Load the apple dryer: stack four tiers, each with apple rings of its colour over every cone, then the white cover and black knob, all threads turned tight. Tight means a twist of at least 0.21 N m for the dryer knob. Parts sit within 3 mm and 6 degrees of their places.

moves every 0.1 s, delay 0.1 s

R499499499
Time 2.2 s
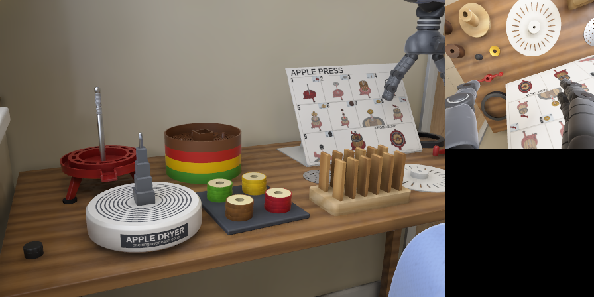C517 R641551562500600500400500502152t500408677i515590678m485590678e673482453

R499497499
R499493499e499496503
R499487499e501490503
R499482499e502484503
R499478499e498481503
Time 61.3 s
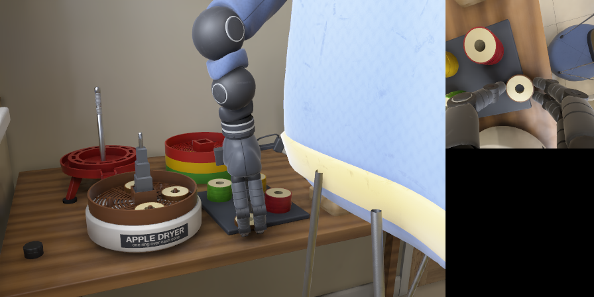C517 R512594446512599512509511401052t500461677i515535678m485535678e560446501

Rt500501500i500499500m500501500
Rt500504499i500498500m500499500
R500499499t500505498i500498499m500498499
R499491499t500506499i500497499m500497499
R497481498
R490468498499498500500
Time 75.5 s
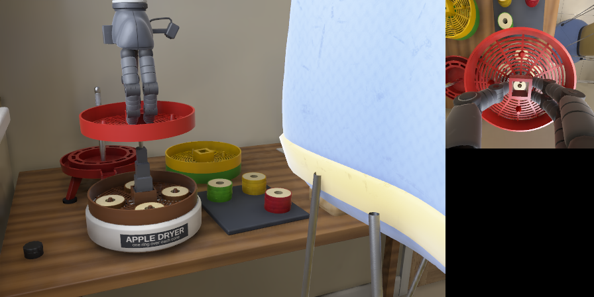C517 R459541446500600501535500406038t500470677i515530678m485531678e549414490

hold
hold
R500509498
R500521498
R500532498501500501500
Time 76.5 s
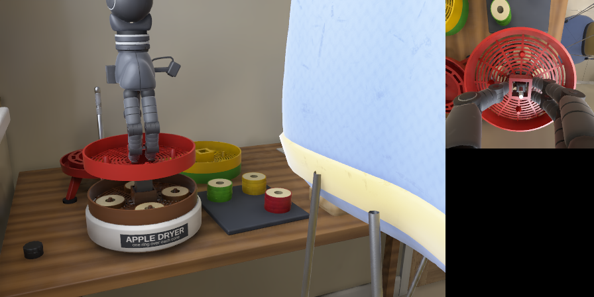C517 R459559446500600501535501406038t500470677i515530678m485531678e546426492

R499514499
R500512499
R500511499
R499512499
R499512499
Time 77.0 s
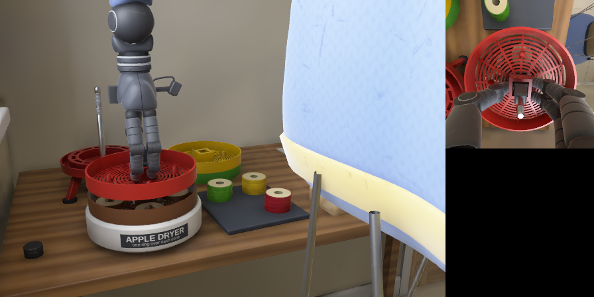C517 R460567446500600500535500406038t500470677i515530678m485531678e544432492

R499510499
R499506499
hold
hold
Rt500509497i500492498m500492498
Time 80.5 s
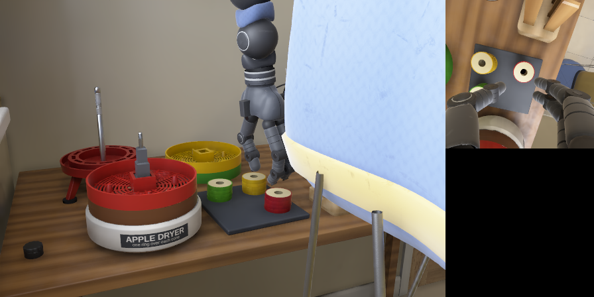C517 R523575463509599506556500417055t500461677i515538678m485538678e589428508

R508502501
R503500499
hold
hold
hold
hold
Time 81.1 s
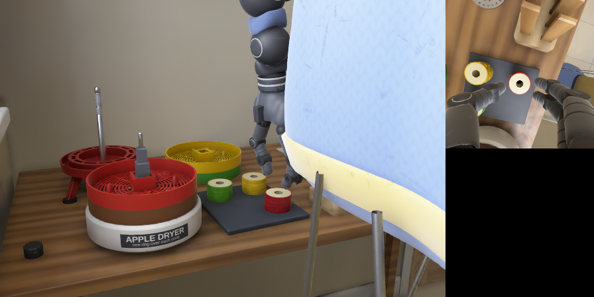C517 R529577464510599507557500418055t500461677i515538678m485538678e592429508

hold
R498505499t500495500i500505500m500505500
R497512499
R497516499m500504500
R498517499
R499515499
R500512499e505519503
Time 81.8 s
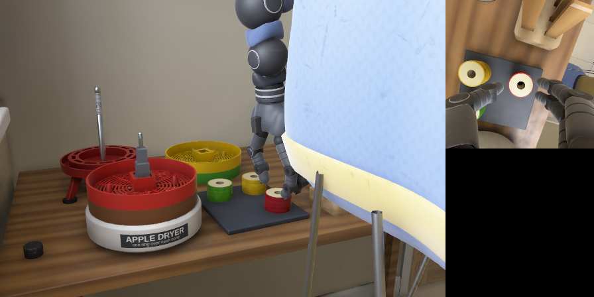C517 R528584465510599506557499418063t500456677i515542678m485542678e590435509

R500506499e507514503
Re506507502
hold
hold
Rt500504500i500496500m500496500
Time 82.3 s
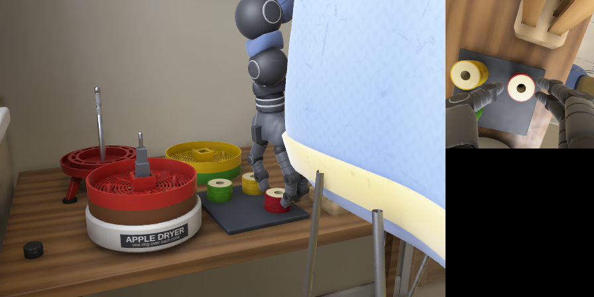C517 R528587465510599507557500418064t500456677i515543678m485542678e591440509

Rt500505500i500495500m500495500
Rt500505500
Rt500505500i500495500m500495500
Rt500505500i500495500m500495500
Rt500505500m500495500
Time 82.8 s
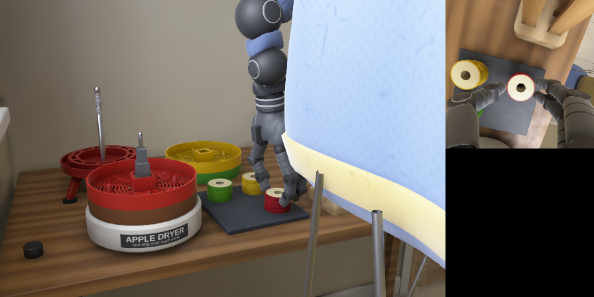C517 R528587465510599507557500418054t500461677i515538678m485538678e591439509

Rt500501500i500499500m500499500
Rt500504499i500498500m500497499
R499498498
R499490498t500505498i500497499m500496499
R496480497t500505499
R487469494
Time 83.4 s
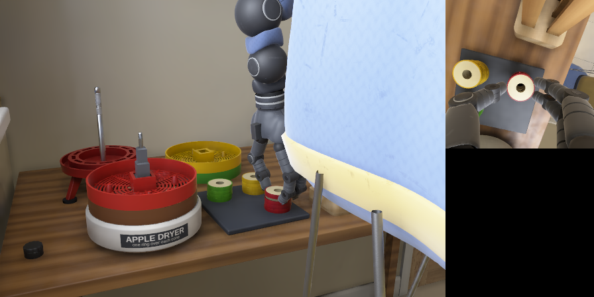C517 R528585464510599507557500418050t500464676i515536678m485536678e591439509

R478463489499500500500
R470460485499500501500e484474493
R465460483e478473491
R462461482499500501500e476476490
R461464482499500501500e478480491
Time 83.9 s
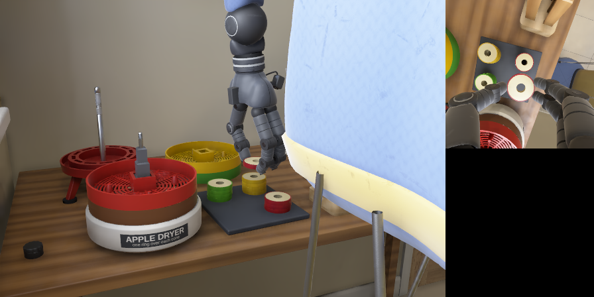C517 R514566458509599506557500418049t500464676i515536678m485536678e584426506

R460466481499500502500e476482489
R459468480499500502500e474483488
R456470481e471485487
R455473480499500501500e470488486
R453476480498500502500e470491485
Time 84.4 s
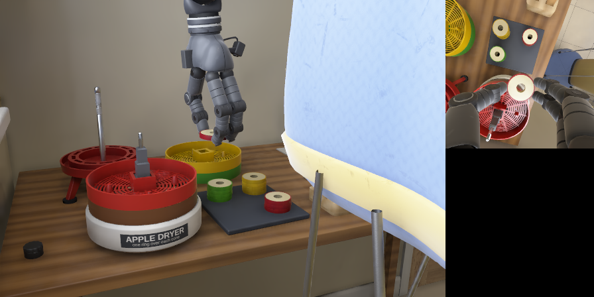C517 R492549449506600504557500418049t500464676i515536678m485536678e569415499

R452479481
R451484481499500502500
R449490481499500502500
R448500484499500502500e463507482
R449510487499500502500
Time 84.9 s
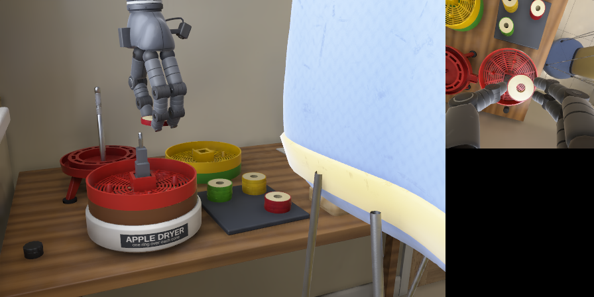C517 R466541440504600501557499418049t500464676i515536678m485536678e550412490

R454523493499500502500
R462533498499500502500
R474540504
R485539507500500503500
R493530507
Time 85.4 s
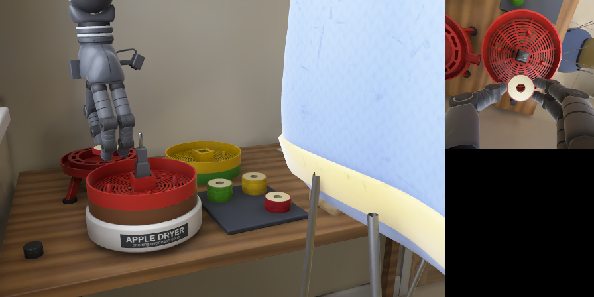C517 R446556438502600499557498418049t500464676i515536678m485536678e534424483

R498519505e498511501
R500508502e499503500
Re500504501
hold
hold
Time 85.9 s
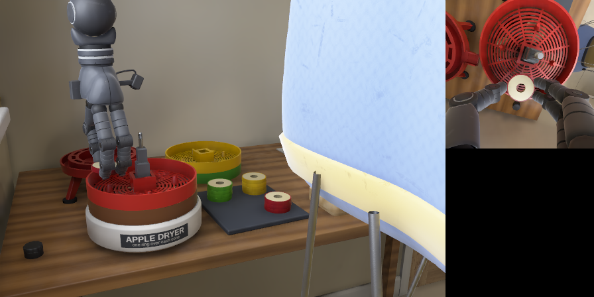C517 R445563440500600499557499418049t500464676i515536678m485536678e532429484

hold
hold
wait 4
R501499500
hold
R500499499
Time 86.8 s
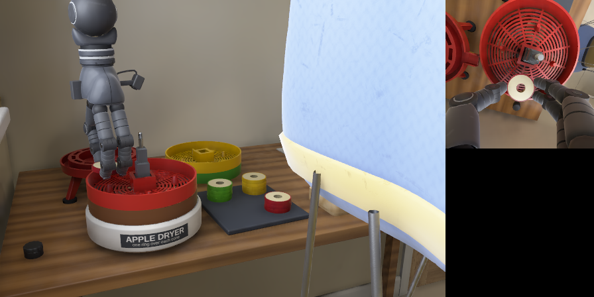C517 R445563441500600499557500418049t500464676i515536678m485536678e533430484

hold
R500500498
R500505499
R500511499
R500515499
R500515499
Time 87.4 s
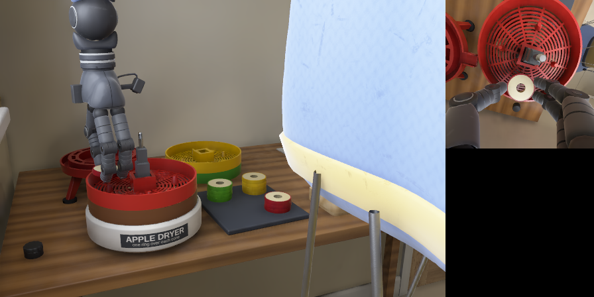C517 R445566441500600499557499418049t500464676i515536678m485536678e532432484

R500513499
R500511498
R500506499
hold
R500499499
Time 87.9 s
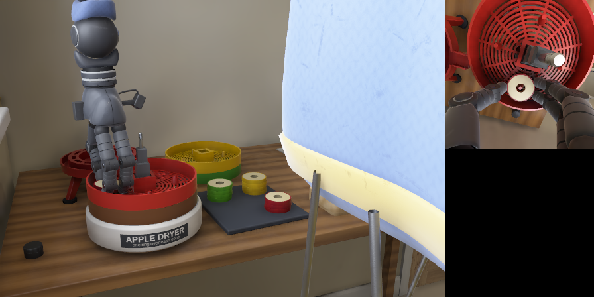C517 R445573440500600499557499418049t500464676i515536678m485536678e531437484

hold
hold
R500499499500500499500
hold
hold
R499499499
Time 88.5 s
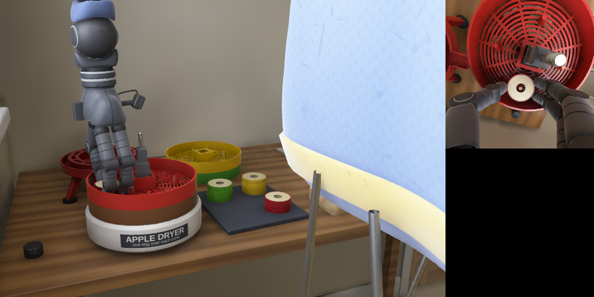C517 R445573441501600499557499418049t500464676i515536678m485536678e531437484

hold
R499499499
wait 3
Rt500502500i500498500m500498500
Rt500501500i500499500m500499500
Rt500498500i500502500m500502500
Ri500502500m500502500
hold
hold
Ri500499500
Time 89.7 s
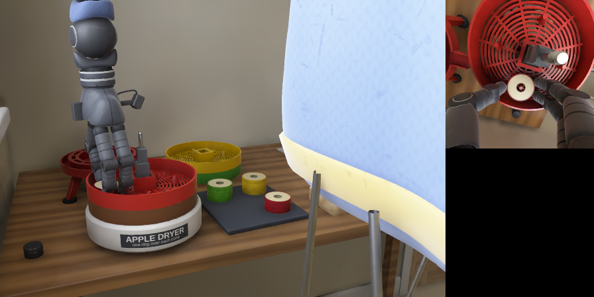C517 R445573441501600499557499418053t500462677i515538678m485538678e531437484

R500498499
R500493499
R500484499t500499500
R506475501501501500500i500501500e508483503
R518469504501502500500e517477508
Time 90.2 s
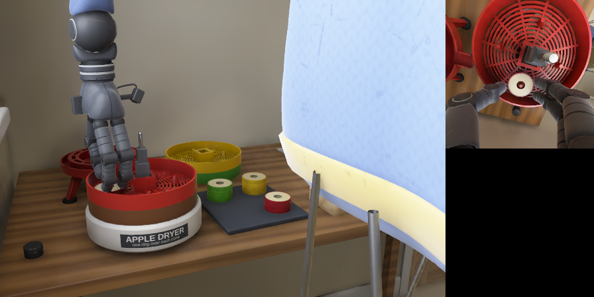C517 R445569441501600500557499418053t500462677i515537678m485538678e531435484

R533472507500504499500t500499500e528480515
R545481511500507498500e534486519
R552492514501509498500
R553497515501509498500
R553502514501509497500
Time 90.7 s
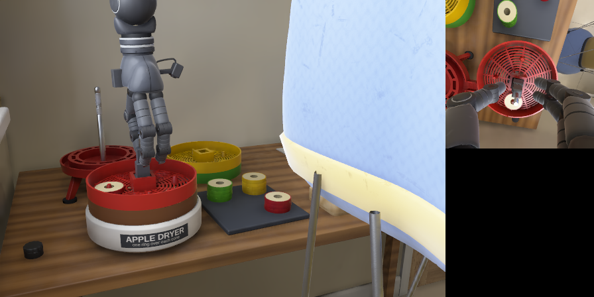C517 R465559446502600501547500412055t500461676i515538678m485538678e546425492

R553505514501510496500e537502518
R553508513501510496500e536502516
R552510514501509497500
R551513514501509497500
R551516513501510497500
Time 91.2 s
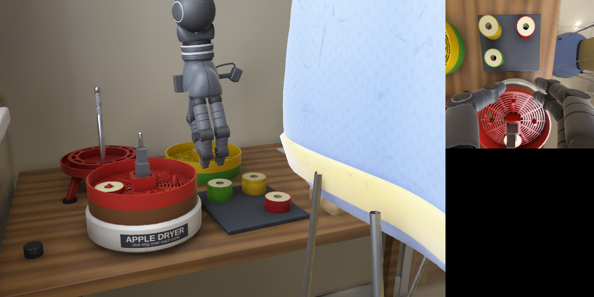C517 R493563454506600502531500405055t500461676i515538678m485538678e567426501

R550518513501510497500e538511513
R549519513500509497500e537512511
R546520512500508497500e536514510
R542521511500508498500e536516509
R533518508501505498500
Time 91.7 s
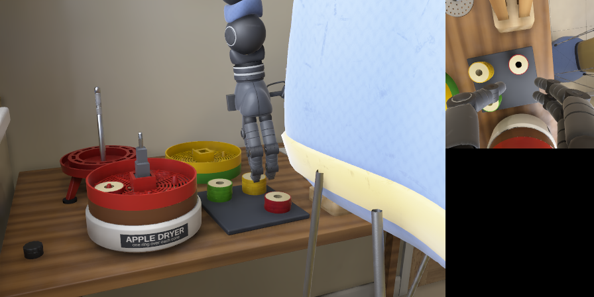C517 R519574462511599501515499401055t500461676i515538678m485538678e587432508

R523512506501503499500
R512507503
hold
hold
hold
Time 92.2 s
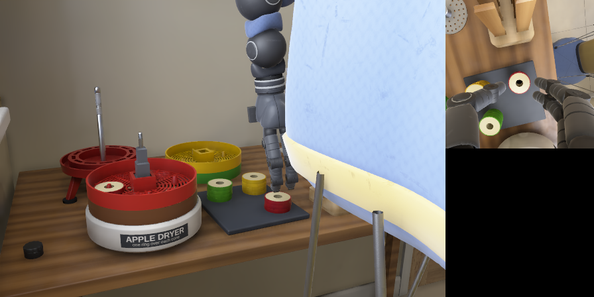C517 R528579464512599501511500401055t500461676i515538678m485538678e597437510

hold
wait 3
R499505499t500495500i500505500m500505500
R499513500
R499518500i500504500m500504500
R499518500
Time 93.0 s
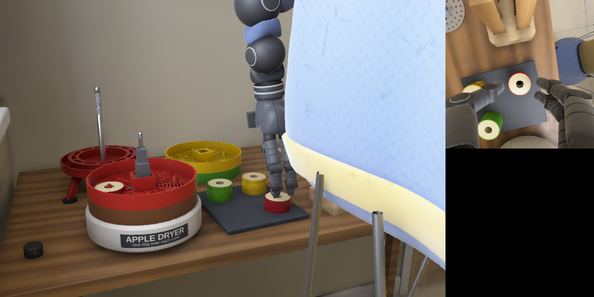C517 R528583465512599501511500401062t500457676i515542678m485542678e596439510

R500516499
R500513499500500500500e497508500
R499506499e499505500
R499501498e500502500
Re504502501
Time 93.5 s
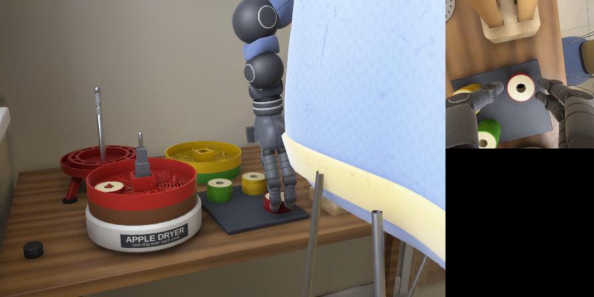C517 R528590465512599501511499401064t500456676i515542678m485542678e594444510

hold
Rt500504500i500496500m500496500
R500499499t500505500i500495500m500495500
Rm500495500
Rt500505500i500495500m500495500
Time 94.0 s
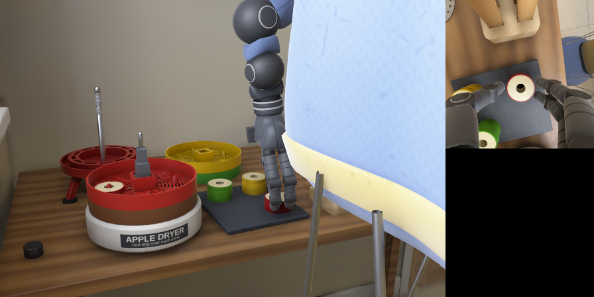C517 R528590465512599501511499401057t500459677i515539678m485539678e594444510

Rt500505500i500495500m500495500
Rt500505500m500495500
Rt500501500i500500501m500499500
Rt500503499i500498500m500498499
R500497499t500504499m500497499
R498489498t500505499i500496499m500496499
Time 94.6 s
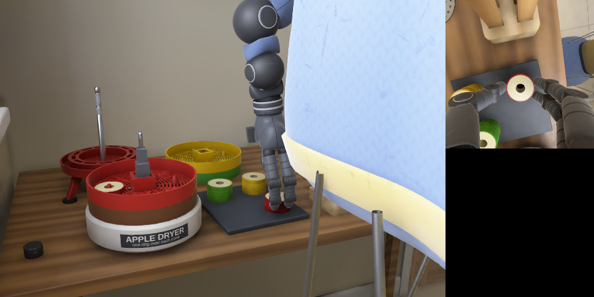C517 R528589465512599501511499401051t500463677i515536678m485536678e594444510

R495478497
R484467495500500501500
R472461492500500502500e489475496
R463461489499500503500e483476494
R457465488499500503500e478480493
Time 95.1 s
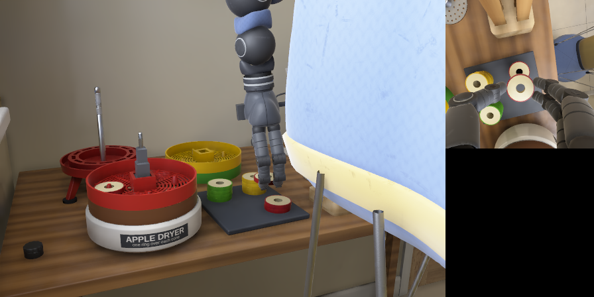C517 R520575463510599501511499401049t500463676i515535678m485536678e592436509

R453471487500500503500e473487493
R450476487500500503500e469491492
R448482486499499504500e467493490
R447488485499500504500
R449494486500500504500
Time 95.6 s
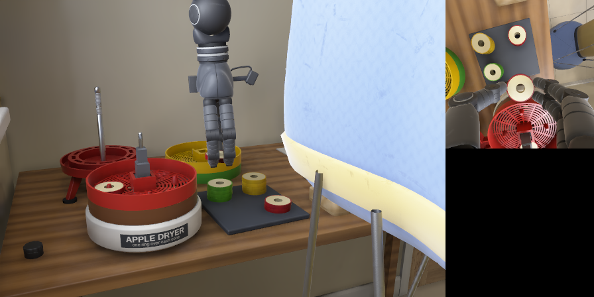C517 R494563456504600499512499401049t500464676i515535678m485536678e576428505

R453499487500500503500
R464503490
R477505492500500502500
R489502496
hold
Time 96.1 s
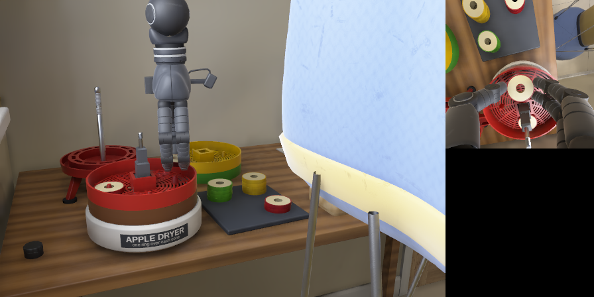C517 R475564452501600499512499401049t500464676i515535678m485536678e561431500

hold
hold
hold
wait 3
R500505499
R500511500
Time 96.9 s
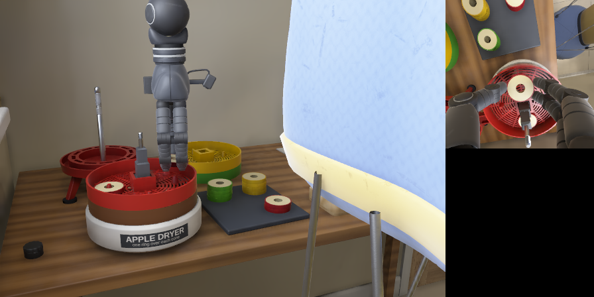C517 R475564452500600499512499401049t500464676i515535678m485536678e560432500

R499515500e497508500
R499515499e495509499
R500513498501500500500
R501511498
R500506499
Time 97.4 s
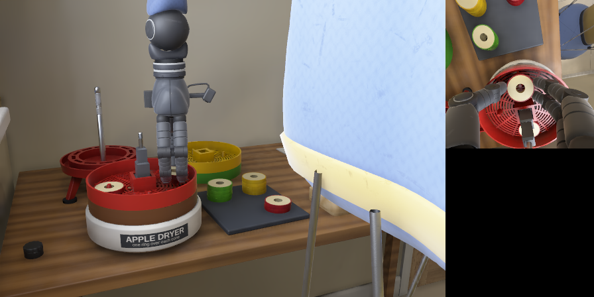C517 R475571452500600499512499401049t500464676i515535678m485536678e558436499

hold
R500499499
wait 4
Rt500502500i500498500m500498500
Rt500501500i500499500m500499500
Rt500498500i500502500m500502500
Rt500498500i500503500m500503500
